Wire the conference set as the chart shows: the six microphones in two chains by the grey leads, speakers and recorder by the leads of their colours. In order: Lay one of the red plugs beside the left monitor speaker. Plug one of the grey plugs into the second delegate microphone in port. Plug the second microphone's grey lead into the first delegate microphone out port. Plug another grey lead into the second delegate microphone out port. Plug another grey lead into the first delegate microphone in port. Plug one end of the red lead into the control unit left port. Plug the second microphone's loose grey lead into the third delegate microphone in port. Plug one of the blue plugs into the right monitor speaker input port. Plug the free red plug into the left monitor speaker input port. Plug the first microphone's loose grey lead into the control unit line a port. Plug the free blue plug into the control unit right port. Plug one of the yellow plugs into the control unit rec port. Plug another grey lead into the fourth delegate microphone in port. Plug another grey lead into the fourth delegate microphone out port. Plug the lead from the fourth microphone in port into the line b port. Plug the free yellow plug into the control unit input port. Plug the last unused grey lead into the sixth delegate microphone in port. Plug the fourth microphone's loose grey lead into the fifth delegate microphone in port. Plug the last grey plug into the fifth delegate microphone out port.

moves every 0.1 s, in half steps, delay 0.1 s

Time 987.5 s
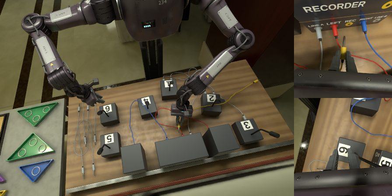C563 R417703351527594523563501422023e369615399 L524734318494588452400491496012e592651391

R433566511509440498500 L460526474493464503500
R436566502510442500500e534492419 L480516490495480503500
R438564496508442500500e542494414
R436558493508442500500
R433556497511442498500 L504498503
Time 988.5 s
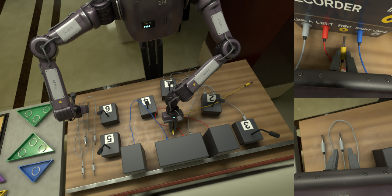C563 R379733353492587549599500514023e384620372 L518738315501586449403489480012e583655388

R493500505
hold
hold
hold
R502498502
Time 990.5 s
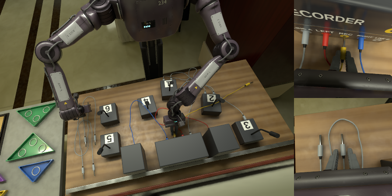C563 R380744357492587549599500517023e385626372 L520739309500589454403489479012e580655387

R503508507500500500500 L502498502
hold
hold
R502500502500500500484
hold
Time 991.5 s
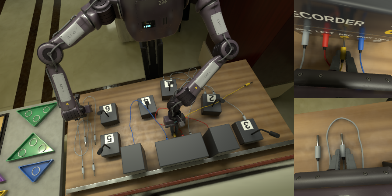C563 R381745358492587549599500516013e386627372 L520739310500588453403489479012e580655387

L508496471496500499500
L509496463496500499500
L510496461e479488482
L509494465
L508494469
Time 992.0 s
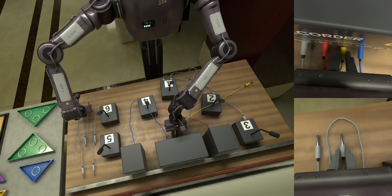C563 R381745358492587549599500516013e386627371 L521739303500588453403490480012e577653384

hold
hold
hold
R508478502500506500500 L504494491494498501510
R517456505500518500500 L502494498
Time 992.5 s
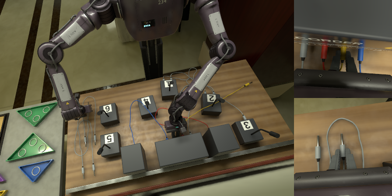C563 R381743358493587549599500515013e385626372 L521739303501589454403490480012e576653384

R533444511500538502500 L502494502
R547446518501556506500 L501490504
R560466524501562506500 L501474516500500500500
R572484527503564505500 L497456534504502499500
R576494527503566505500 L490432541508502500500
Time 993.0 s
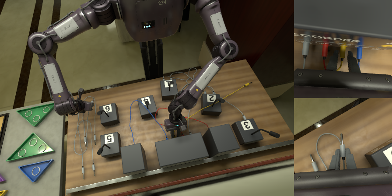C563 R395733362513587548594504466013e377621382 L521734306501589454402490480022e580653385

R577498525503566505500 L483416544511504498500e498482487
R575498525503566505500 L477410542509506494500e486476479
R575498523504566503500 L474408540508508491500e474476475
R577498523504564503500 L471408543506512491500e478462469
R577498525505564503500 L474412550504516493500e489434463
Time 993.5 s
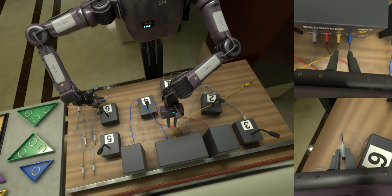C563 R415733368536586536557510418013e371620395 L514710317502592460401496487022e578646380

R577498525505566503500 L477426565502522492500e503412466
R577498525504566501500 L478450579502526492500e507410473
R577498525504566501500 L469488586504530493500e494428478
R575498525506566501500 L457522585508532491500e474448478
R575498523506564499500 L450548578510530492500e459472480
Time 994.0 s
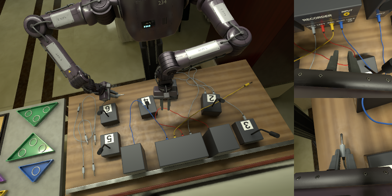C563 R436732375550586513499515401013e368617405 L505701337498592462401503512022e578627373

R575500523506564499500 L450562568509526494500e454506487
R573500525504566499500 L452572558513520498500e460532494
R575498525505566497500 L456578548514516501500
R577498525505564497500 L469570535511510504500
R579498524503564496500 L480558520509504506500
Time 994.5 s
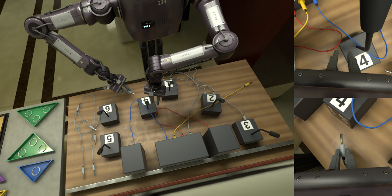C563 R456733381551585485442521421013e369620403 L492721351494596473405503530022e568634372

R579498524503564495500e524568450 L490548510
R577500523503564495500 L497538504
R577504523501566494500 L502528502
R572510518501562494500 L502522502
R556524505501544496500 L502526500
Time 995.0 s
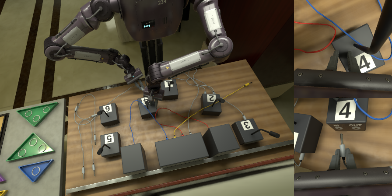C563 R477733387539583460409527469013e381647390 L491729352492596474405500530022e567638373

R538534491500526498500 L502536500
R519524487500512500500 L502538500502500498500
hold
hold
hold
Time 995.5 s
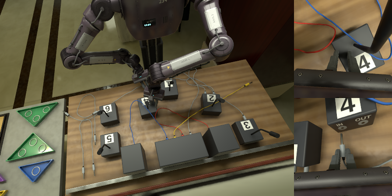C563 R482738386534583456406528480013e389657389 L491729352492596475405500530022e567639374

hold
hold
R499500496
R495500493
hold
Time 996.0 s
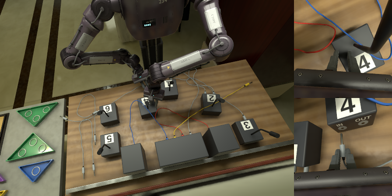C563 R482738385534583456406527480013e388657389 L491729352492596475405500530022e567639373

hold
R498500498
hold
R499500496
R500502488
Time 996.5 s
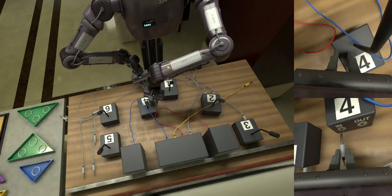C563 R482738385534583456406528480013e388656389 L491729352492596475405500530022e567639373

R500502478
R501502474
R504500472
R506500471
R507500467e499488485
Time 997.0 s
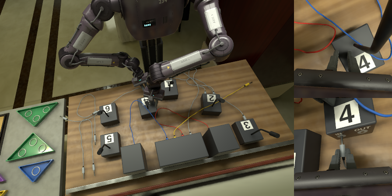C563 R482739379534583456406527480013e387654388 L491729352492596475405500530022e567639373

R506498458e499486484 L500538502
R507498453 L499538506
R511498447496502497500 L498538508
R510500451 L498538512
R508498459
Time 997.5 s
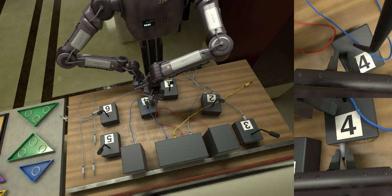C563 R483739374534585459406527479013e386651385 L491729352492596473405500530021e567639374

hold
hold
R502500478493504496510 L498518508e492500498
R499500494 L499498504
R499498496494504499500 L500476502
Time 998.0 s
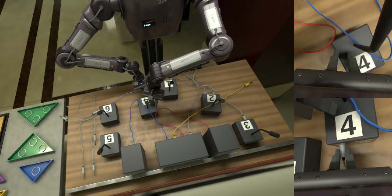C563 R483739373535584458406528479018e386651386 L491729352492596475405500530022e567638373

R499496506498502502510 L500460502
R489480522 L503468507
R475466532498502500500
R448462514
R423466489 L500500502
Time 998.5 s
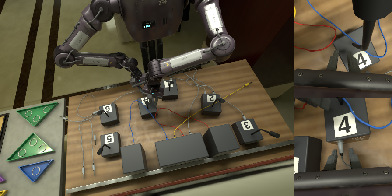C563 R477733377534583456406528480028e381646389 L491724352492597475405500531022e567636372

R411474468 L496500501500498500500
R411480458 L491502504500494500500
R411482454500500502500 L484502509500488500500
R413482454499502504500 L479500512500484502500
R411482454499504506500 L477502512498482500500
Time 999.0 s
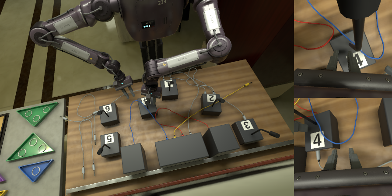C563 R452727365533583456406526480028e369620403 L487724353494597475403500523022e563637372

R410482451499504506500 L473504513500482500500
R410484451499504506500 L473502513500482500500
R412484452498504508500e496466542 L478500510500482500500
R414484448498504508500e499480535 L482502509500486500500
R415484444499504506500 L488502508500492500500
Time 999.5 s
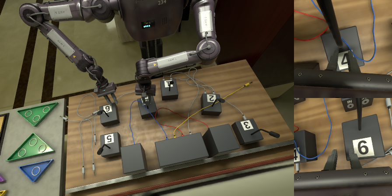C563 R427722351526585454403520484028e367608415 L480725355499597474400501507022e553640372

R421490437499504506500
R429494429498504508500
R441500419498504508500
R448506412498506508500
R459512408499506506500
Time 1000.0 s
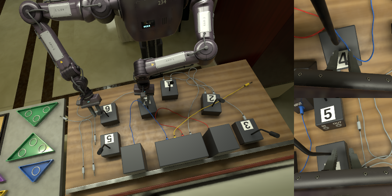C563 R408722329519586452402514488028e367610412 L480725356499597474400500505022e552641372

R468516406499504506500
R474516405498504508500
R476516405498504508500
R474516405498504508500
R474518405498504508500e533542425
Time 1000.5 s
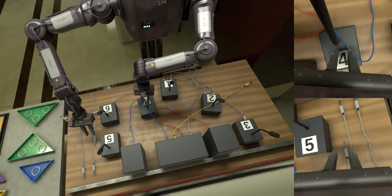C563 R400727302512586451401508491028e371622396 L480725356499597474400500505022e552641372

R474516403499504506500e540538422
R474516405499504506500
R474516405500504508500
R473516409500506508500
R477512422499504506500
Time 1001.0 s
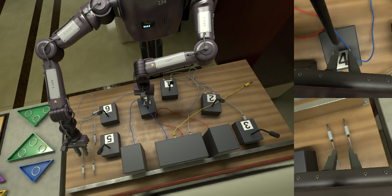C563 R392732275505587451400503495028e384632375 L480725356499597474400500505022e552641372

R483508444499502506500
R491502472
R497498493498502502500
R499496504
hold
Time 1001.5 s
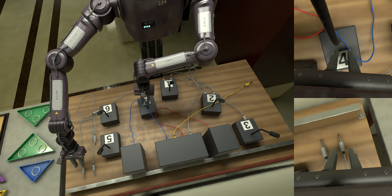C563 R390734267502586450400500496028e392636369 L480725356499597474400500505022e552641372

hold
hold
R503498505
R505496507 L504500501
hold
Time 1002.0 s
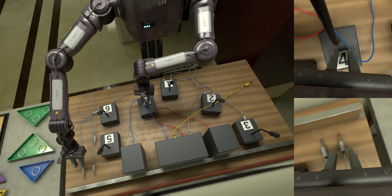C563 R390734267502586450400500496028e391636369 L480725355499597474400500505022e552641372

hold
hold
R505510497
R504526489500498500500
R505540483502496500500
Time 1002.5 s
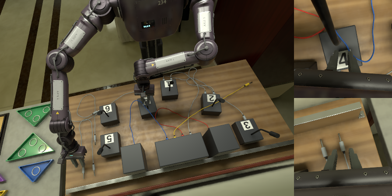C563 R391737266503587450400500496028e395638367 L480725356499597474400500505022e552641372

R505544483500496500488
R506534489
R502518498
R501504504
hold
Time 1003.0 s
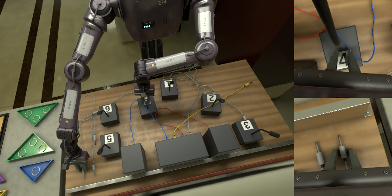C563 R391745262503586450400500494020e411646360 L480725356499597474400500505022e552641372

R505500507500500500480
hold
hold
hold
hold
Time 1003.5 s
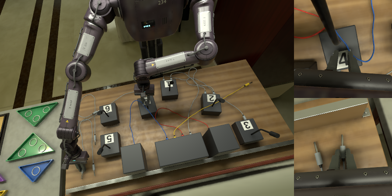C563 R390745262503586450400500494013e410646360 L480725356499597474400500505022e552641372

R514478513500494498500 L502498502498498502500
R519452518500490498500
R517424528498488498500
R522412541498486498500
R524412556500486498500
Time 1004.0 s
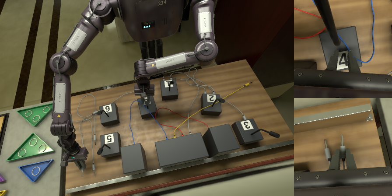C563 R394732267508586450401501485013e390636370 L480725355499596473400500504022e552641373

R527420567502490498500
R528430577503492496500
R524438586 L502498500
R520450594502496498500
R519460600502498498500
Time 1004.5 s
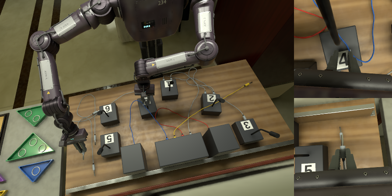C563 R401714288513587452402503479013e374623389 L480725355499596473400500504022e552641373

R514474605503500496500
R511488606505500497500
R510502606
R510512606502500498500
R512520604502500498500
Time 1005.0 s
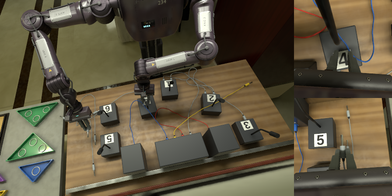C563 R403712317515588454402505479013e367612409 L480725355499596473400500504022e552641373

R517526601502500498500e495476546
R523530598503500496500e498482538
R530528596e500482531 Le496494497
R540528596503500496500
R552524588
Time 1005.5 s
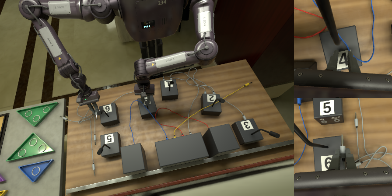C563 R410720343517588456403508479013e367605419 L480725355499596473400500504022e552640372

R561524583503498496500
R570518577501498494500
R577516572501498494500
R580514569501500494500
R585514564502500492500
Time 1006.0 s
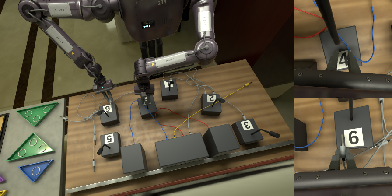C563 R429725364521588458403513479013e367607415 L480725355499596473400500504022e552640372

R590514559500498490500
R593518553500498488500 L502510502
R594520549501500486500 L502526502
R595526543502500482500 L502530502
R595534535501502476500e532590443 L502524500
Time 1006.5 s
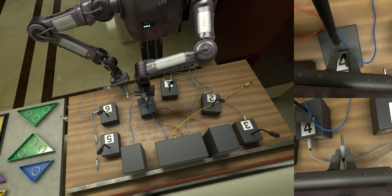C563 R454731378533585459406526478013e370626401 L480729355499596473400500504022e552642373

R582536527501502476500 L502522500
R562534514500502478500 L502534498
R538524505501502484500 L502538498
hold
hold
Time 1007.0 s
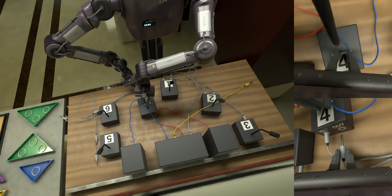C563 R469738382545579459411541480013e376640394 L480729355498596472400500504022e552642373

hold
R500502498 L498502498500500500500
hold
R500498500
hold
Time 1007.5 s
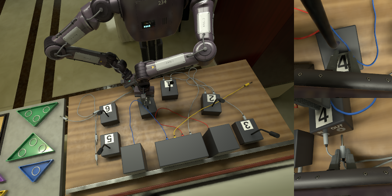C563 R469739381545579459411541480013e376640394 L479729355499596473400500505022e552642373

hold
hold
hold
L504510503502500500500
L505518505
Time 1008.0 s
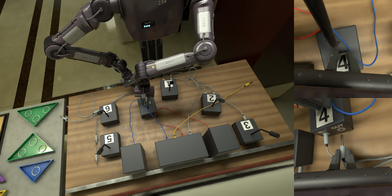C563 R469738381545579459411541480013e376640394 L479729355498596473400499505022e552642373

L507526505502500498500
L507532505
L507534505
hold
hold
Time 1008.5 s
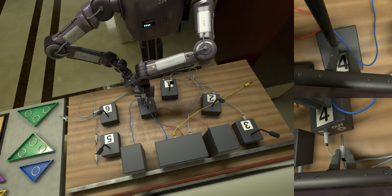C563 R469739382545579459411541480013e376640393 L479729355498596472400499505022e552643373

R502498490
R505498483
R507498477
R507498475
R507498473
